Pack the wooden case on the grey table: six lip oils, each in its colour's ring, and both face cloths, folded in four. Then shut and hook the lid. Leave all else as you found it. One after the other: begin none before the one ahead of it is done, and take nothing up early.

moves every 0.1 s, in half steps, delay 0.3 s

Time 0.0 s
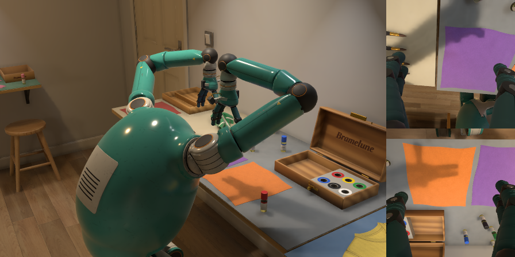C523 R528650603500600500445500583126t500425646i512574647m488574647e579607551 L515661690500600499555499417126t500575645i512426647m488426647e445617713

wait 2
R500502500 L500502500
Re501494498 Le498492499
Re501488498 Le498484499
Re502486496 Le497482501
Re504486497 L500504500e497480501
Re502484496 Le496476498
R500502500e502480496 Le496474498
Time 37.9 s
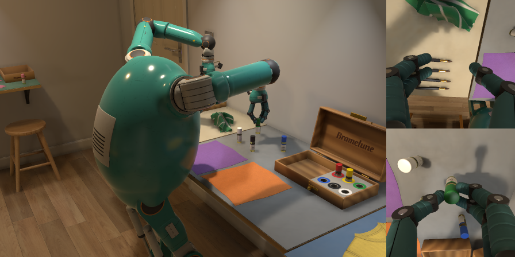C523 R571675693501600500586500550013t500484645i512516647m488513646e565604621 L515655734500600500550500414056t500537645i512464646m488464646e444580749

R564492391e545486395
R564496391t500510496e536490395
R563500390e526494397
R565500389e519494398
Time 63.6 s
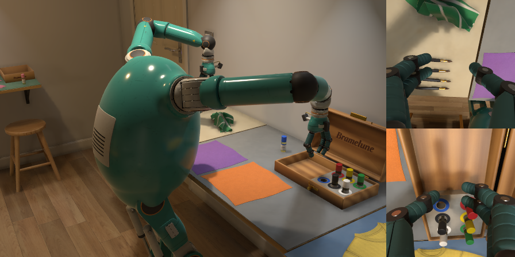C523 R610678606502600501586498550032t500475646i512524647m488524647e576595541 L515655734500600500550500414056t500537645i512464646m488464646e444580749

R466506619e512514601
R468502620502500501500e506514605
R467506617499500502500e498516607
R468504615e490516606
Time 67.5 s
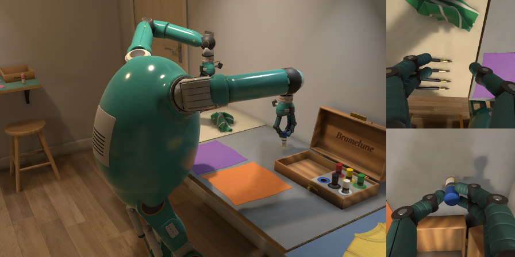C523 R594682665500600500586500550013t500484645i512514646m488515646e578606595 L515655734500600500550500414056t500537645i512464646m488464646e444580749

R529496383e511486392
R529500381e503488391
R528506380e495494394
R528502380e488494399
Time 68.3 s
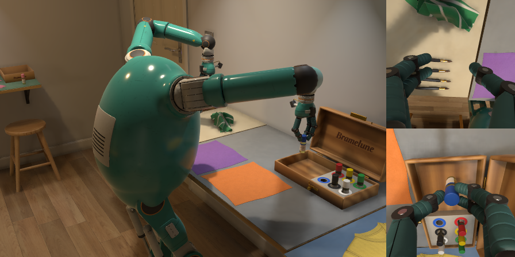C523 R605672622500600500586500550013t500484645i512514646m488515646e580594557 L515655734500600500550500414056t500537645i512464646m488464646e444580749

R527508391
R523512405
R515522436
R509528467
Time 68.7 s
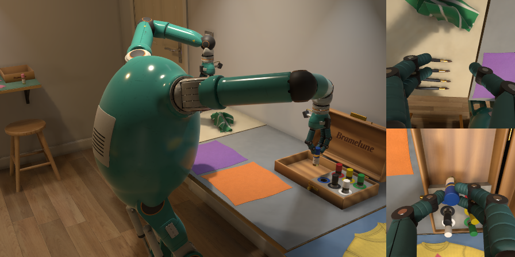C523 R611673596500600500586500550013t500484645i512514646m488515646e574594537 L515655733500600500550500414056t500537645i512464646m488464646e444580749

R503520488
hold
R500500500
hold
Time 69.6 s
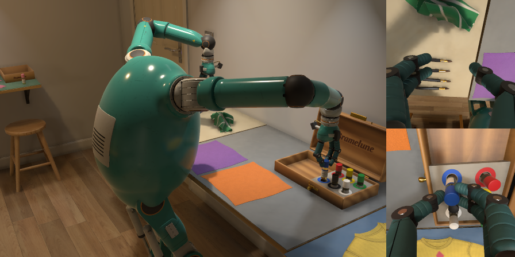C523 R614679583500600500586500550013t500484645i512514646m488515646e570595529 L515655734500600500550500414056t500537645i512464646m488464646e444580749

R500528500
R500530500
R500520500501500498500
hold
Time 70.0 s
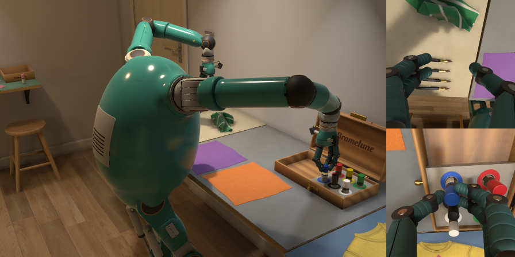C523 R614684584501600498586500550013t500484645i512514646m488515646e571596531 L515655734500600500550500414056t500537645i512464646m488464646e444580749

hold
Rt500507497i500495498m500495498
Rt500502499i500498499m500498499
Rt500499500i500501500m500501500
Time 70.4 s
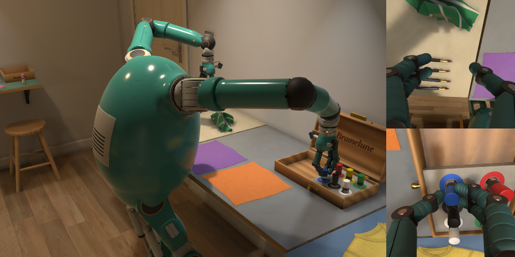C523 R614687584502600499586499550013t500484645i512514646m488515646e572597531 L515655734500600500550500414056t500537645i512464646m488464646e444580749

Rt500498500i500502500m500502500
Rt500497500i500503500m500503500
Rt500496500i500504500m500504500
Rt500495500i500506500m500505500
hold
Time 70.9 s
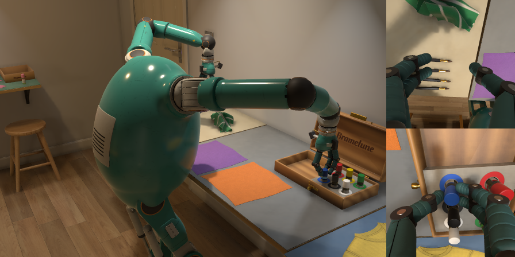C523 R614687584502600499586499550017t500482645i512515647m488517646e572597531 L515655734500600500550500414056t500537645i512464646m488464646e444580749

Rt500498500m500502500
hold
R500496500 L503502499
R500478500 L519508489
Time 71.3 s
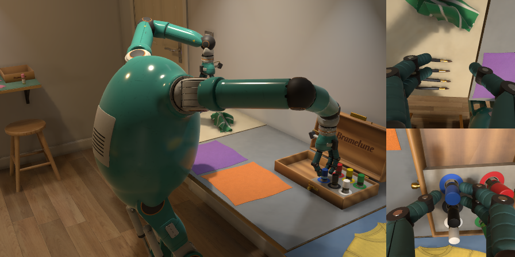C523 R614687584502600499586499550027t500477645i512521647m488522646e572597531 L515655734500600500550500414056t500537645i512464646m488464646e444580749

R496458505500498500500t500496500i500505500m500505500 L539516478
R477450525499488502500t500487500i500513500m500513500 L565526464500502500500
R455454549499478502500t500487500i500514500m500514500 L587534452500504500500
R436472570500470500500t500490500i500510500m500510500 L597538448
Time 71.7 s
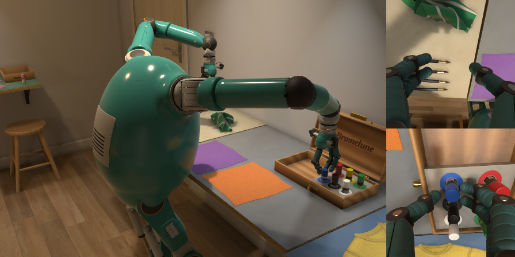C523 R614684584502600499586499550028t500477645i512522647m488522646e571597531 L518656732500600500550500414056t500537645i512464646m488464646e446580749

R423490583500464500500e516494532 L601540446501502498500e613518467
R414500588499460502500e523500544 L602540444501504498500
R414500588499460502500e525502554 L602538444
R416498589501460503500e526502563 L598538447501502498500
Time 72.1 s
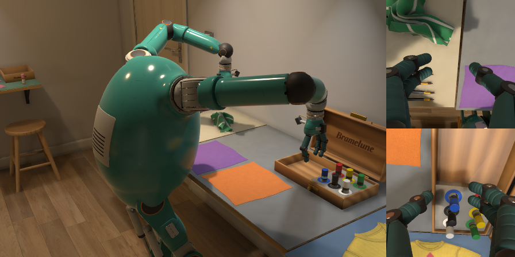C523 R603676596502600499576499566054t500464645i512535647m488535647e571593532 L537664722499600500549500413056t500537645i512464646m488464646e466584746

R415500591501460503500e526504572 L592536450501502498500
R416502589499460502500e526508581 L570530460501502498500
R416500589500460500500e523508588 L548518474
R414498588502462501500e516508594 L522508491
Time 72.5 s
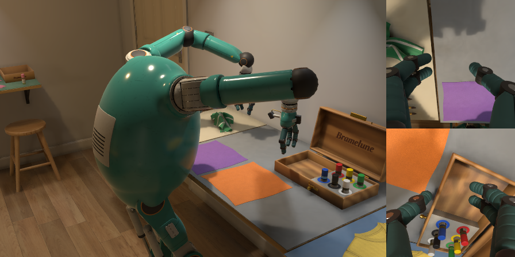C523 R584676615501600499552500585055t500463645i512536647m488536647e576593544 L559672710499600500547500412056t500537645i512464646m488464646e490590735

R414498588501462503500e510508600 L505502498
R416498589501460503500e503508607
R417502587500460500500e495510610
R419498588500460500500e484508610
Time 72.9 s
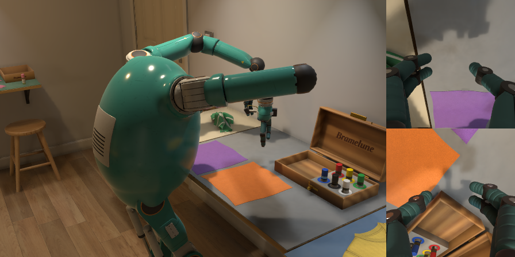C523 R565676635501600500524500597055t500463645i512536647m488536647e581595563 L568676705500600500546500411056t500537645i512464646m488464646e501595727

R417500587501460503500e477510611 L500500500
R414502588501462503500e469510609
R417502587502462501500
R420496586503462499500
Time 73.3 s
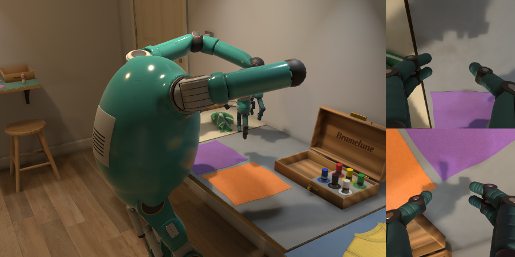C523 R547676654501600499493501600055t500463645i512536647m488536647e580597588 L568676705500600500546500411056t500537645i512464646m488464646e500595727

R424500577502464501500
R441500560502472501500
R463500542500482500500
R482500520500490500500
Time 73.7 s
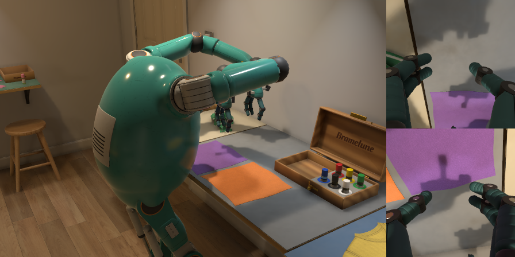C523 R528676673500600500465500594055t500463645i512536647m488536647e571599612 L568676705500600500546500411056t500537645i512464646m488464646e500595727

hold
R500500500
hold
hold
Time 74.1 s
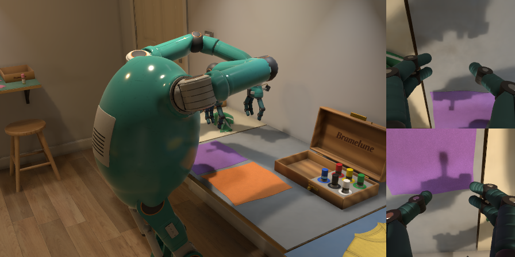C523 R521676681500600499453501588055t500463645i512536647m488536647e563601622 L568676705500600500546500411056t500537645i512464646m488464646e500595727

B499498500
B497495500
B494490500
B491486500
B489482500
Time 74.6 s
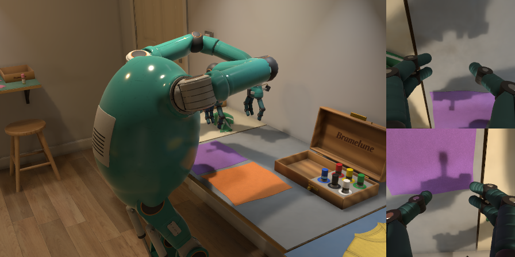C523 R521676680500600499454500589055t500463645i512536647m488536647e563601622 L568676704500600500546500411056t500537645i512464646m488464646e500595727

B487479500
B485475500
B483472499
B482470499
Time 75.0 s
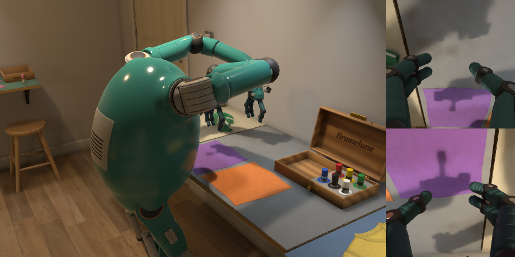C523 R521676672500600499454500589055t500463645i512536647m488536647e563601615 L568676696500600500546500411056t500537645i512464646m488464646e500595720

B480468500
B479466500
B478464499
B478463499
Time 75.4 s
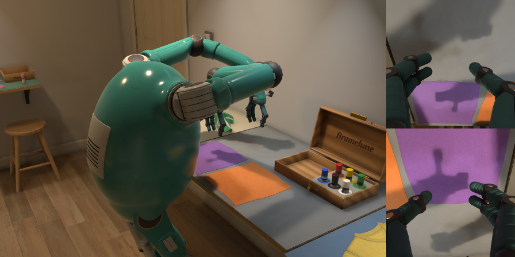C523 R521676657500600500454500589055t500463645i512536647m488536647e563601601 L568676681500600500546500411056t500537645i512464646m488464646e500595706

B477463500
B477463500
B478463500
B478463499
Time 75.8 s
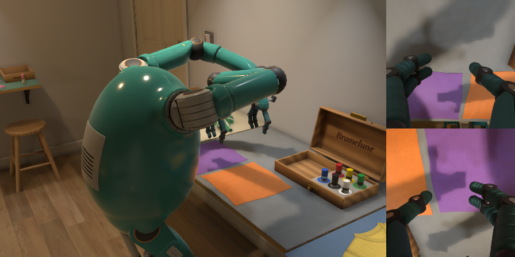C523 R520676639500600500454500589055t500463645i512536647m488536647e563601582 L567676662500600500546500411056t500537645i512464646m488464646e500595688

B478465499
B479466500
B481468500
B483471500
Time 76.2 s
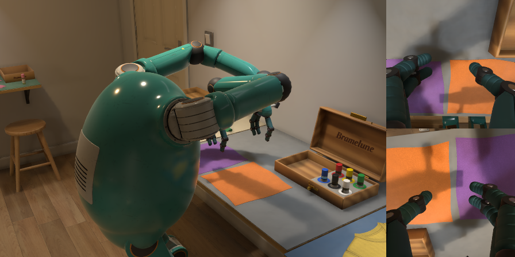C523 R520676619500600500454500589055t500463645i512536647m488536647e562601563 L567676643500600500546500411056t500537645i512464646m488464646e500595668

B484474500
B486477500
B488480499
B490484499
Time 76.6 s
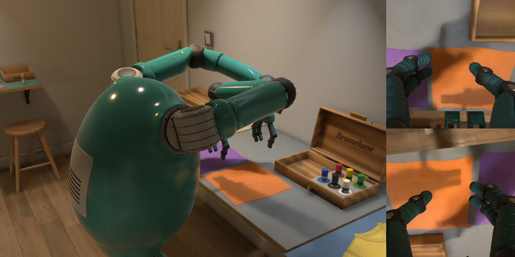C523 R520676603500600500454500589055t500463645i512536647m488536647e562601546 L567676627500600500546500411056t500537645i512464646m488464646e499595652

B492488500
B495491500
hold
hold
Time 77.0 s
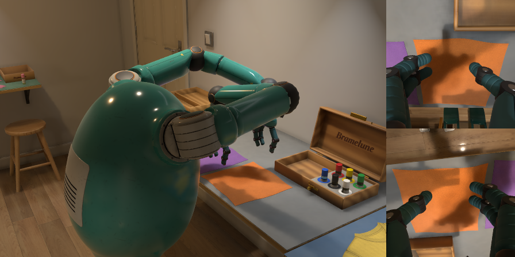C523 R519676593500600500454500589055t500463645i512536647m488536647e562601536 L566676617500600501546500411056t500537645i512464646m488464646e499595641

hold
hold
hold
hold
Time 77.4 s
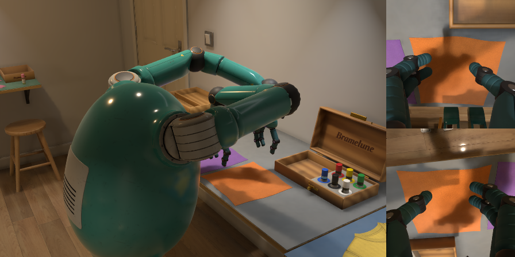C523 R520676592500600500454500589055t500463645i512536647m488536647e562601533 L567676615500600500546500411056t500537645i512464646m488464646e499595638

hold
hold
R502518501 L502518501
R502538501 L502536501
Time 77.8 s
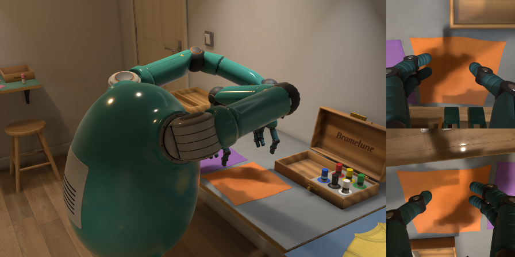C523 R520676592500600500454500589055t500463645i512536647m488536647e562601533 L566676615500600500546500411056t500537645i512464646m488464646e499595639

R504556500502500501500 L502556501502502501500
R506568501504502502500 L506564501
R506572501 L506570501502500501500
R504568502 L505564503502500501500
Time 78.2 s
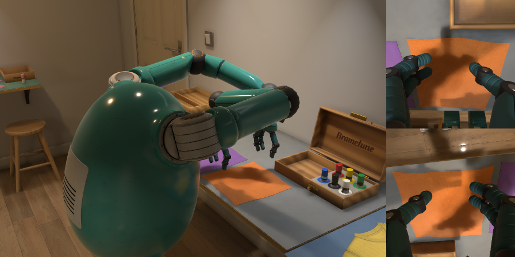C523 R520681592500600500454500589055t500463645i512536647m488536647e561604533 L567682616500600501546501411056t500537645i512464646m488464646e500597638

R502552501503500499500 L502550501
R502536501e497516501 L500536500
R500528500502500501500e497510501 L500528500
R500524500 L500524500
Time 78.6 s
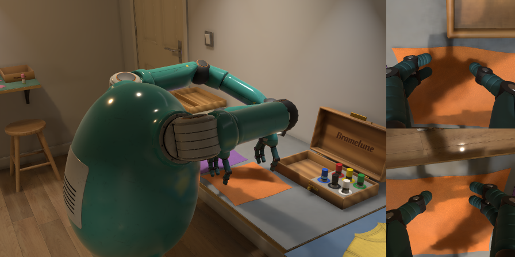C523 R521697592499600501455499589055t500463645i512536647m488536647e561614533 L568696616499600502545502411056t500537645i512464646m488464646e503606636

L500514500
hold
Lt500501501
L500504500
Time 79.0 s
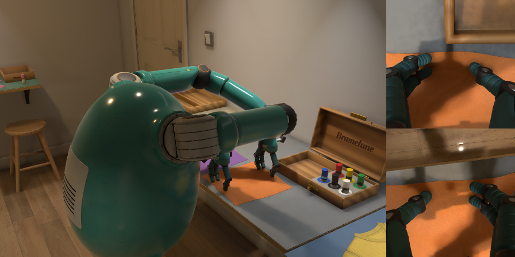C523 R521702592499600502455498589056t500463645i512536647m488536647e561617534 L568701616499600502545502411055t500536645i512464646m488464646e504611634

Rt500504500i500496500m500496500 Lt500497501i500504500m500504500
R502504496t500505500i500495500m500495500 L501504498t500496500i500505500m500505500
R503504495i500495500 L502504496t500495500
R504504495t500505500i500495500m500495500 L503504495t500495500i500505500m500505500
R504504495t500504500i500495500m500495500 L502504496t500495500i500505500m500505500
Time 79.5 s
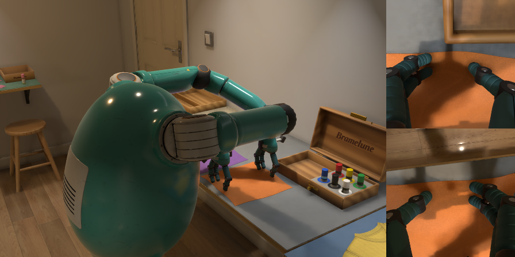C523 R521702592499600502455498589054t500464645i512535647m488534647e560617534 L568701616500600501545501411053t500535645i512465646m488465646e504611635

R503504495t500504501i500495500m500495500 L502504496t500496500i500505500m500505500
R503504493t500504501i500495500m500495500 L502504496t500496500i500505500m500505500
R505504494t500504500i500494500m500495500 L502504496t500496500i500505500m500505500
R505504494t500505500i500494500m500495500 L502504496t500496500i500505500m500505500
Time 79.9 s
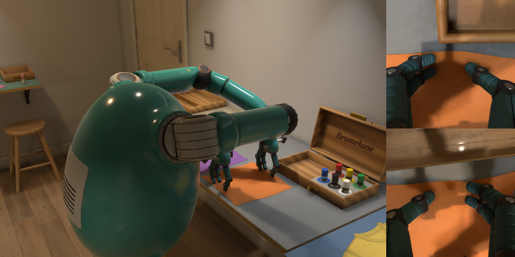C523 R522702591499600502455498589044t500468645i512530647m488529647e561617533 L569701614500600501545501411042t500530645i512471647m488471647e504611634

R503504493t500505500i500494500m500495500 L503504495t500496500i500505500m500505500
R503504493i500494499m500495500 L503504495t500496501i500505500m500505500
R503504495t500504500i500494499m500495500 L503502495t500497501i500505500m500505500
R503504495t500504500i500494499m500495500 L503504495t500497501i500505500m500505500
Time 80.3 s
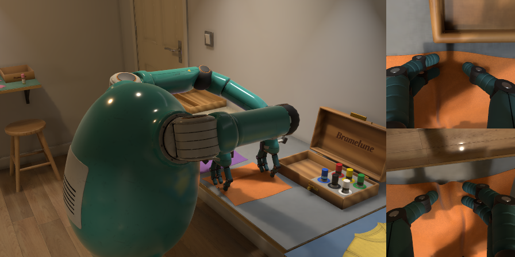C523 R522702590499600502455498589033t500473645i512525647m488523647e562617532 L569701613500600501545501411032t500525645i512476647m488477646e505611633

R505504494t500504500i500495500m500495500 L504504495t500496500i500505500m500505500
R505504494t500504500i500496500m500495500 L503504495t500496500i500506500m500505500
R503502493t500503501i500496501m500495500 L503504495t500496500m500505500
R503502493t500503501i500495500m500495500 L503504495t500496500i500505500m500505500
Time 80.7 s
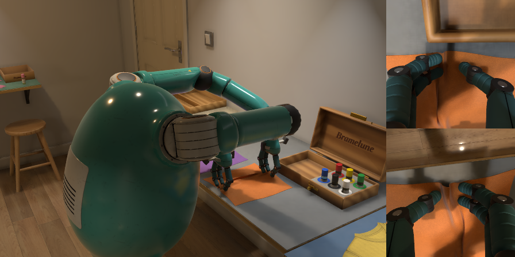C523 R523702589499600502455498589023t500478645i512519646m488518647e563617531 L570701612499600502545502411023t500520645i512480647m488482647e506611632

R503502493t500503501i500495500m500495500 L503502495t500496501i500506500m500505500
R503502493t500504501i500494500m500495500 L503502495t500496500m500505500
R505502494t500504500i500494500m500495500 L503502493t500495500i500507499m500505500
R505502494t500505500i500494500m500494500 L503502495t500495500i500507499m500505500
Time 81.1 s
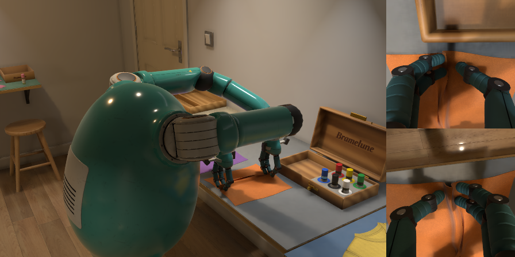C523 R523702587499600502455498589013t500483645i512515647m488512647e564616530 L570701611499600502545502411013t500516645i512484647m488487647e506612631

Rt500505500i500493499m500494500 L503502495t500495500i500507499m500506499
R502502496t500505500i500492499m500494500 L502502496t500495500i500506500m500504499
Rt500505500i500498499m500494500 Lt500495500i500506500m500502499
R501500498t500506500 L501502498t500495500i500506499
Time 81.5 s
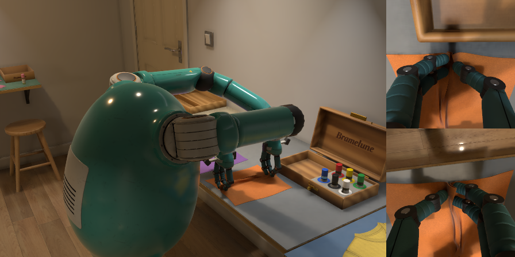C523 R524702586499600502455497589003t500488645i512511648m488506647e565616529 L571701610499600502545502411004t500511646i512490647m488490648e507612630

R503496499t500504500m500497499 L501498498t500495500i500503499
R503492499t500511495i500489497m500489495 L499492497t500498499i500504498m500502499
R503480499t500520488i500481492m500481490 L499480497t500491495i500511495m500509496
R502472501t500526483i500476489m500476486 L498472499t500482490i500518492m500516493
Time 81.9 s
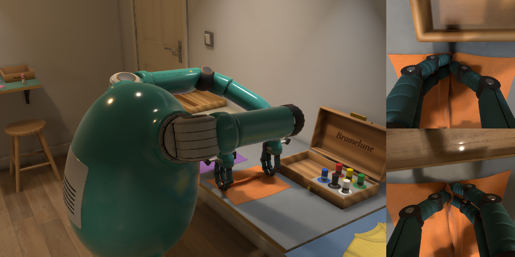C523 R524701586499600502455497589000t500491647i512509647m488505649e565616528 L571701610499600502545502411000t500506646i512493648m488492647e507612630

R500472500 L498472499t500477485i500522489m500520490
R500478500t500525485i500481490m500477487 L498478499i500518490m500517491
R502488501 Lt500480487
L500498500
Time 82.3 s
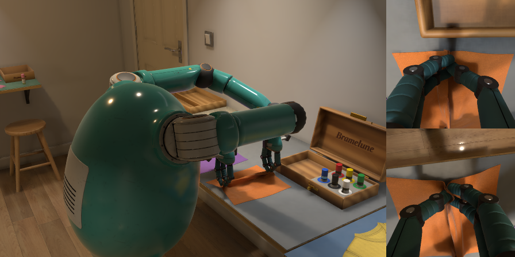C523 R525697586499600502455498589000t500493645i512504646m488503648e565614528 L571696609499600502545502411000t500502644i512498646m488496645e507609631

R500500500 Lt500488493i500511494m500510495
hold
Lt500489494i500510495m500509496
L500500500t500493496i500506497m500506498
Lt500498498i500502498m500502499
Lt500502500i500499500m500498500
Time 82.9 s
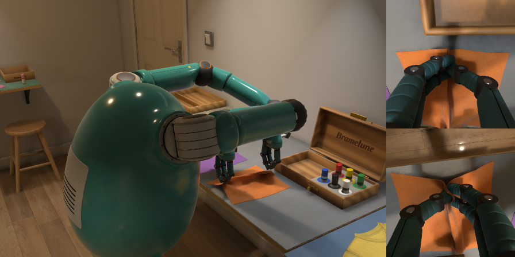C523 R525694586499600502455498589000t500493645i512504646m488503648e566612527 L571694609499600502545502411000t500502644i512498646m488497645e506607632

Lt500502500i500499500m500498500
Lt500501500
R501502498
hold
Lt500502500i500498500m500498500
Lt500510501i500490501m500491501
Lt500519501i500483501m500484501
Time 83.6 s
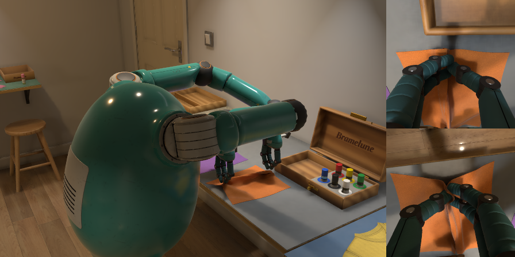C523 R525694586499600502455498589000t500493645i512504646m488503648e566612527 L571694609499600502545502411000t500504644i512497646m488495645e506607632

Lt500520501i500481501m500483501
hold
Lt500506500
hold
